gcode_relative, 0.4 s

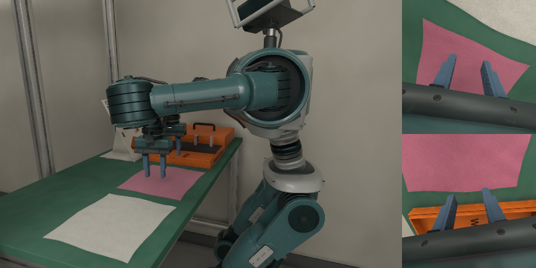R 371 -111 72, 0 1 -100, 100 -5 0, 42. L 376 97 67, -1 0 -100, 100 -4 -1, 42. Base. Camera 127 842 389, 13 -96 -24, -99 -13 0

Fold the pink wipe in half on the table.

M100 (base) 8.6 51.0 -8.6
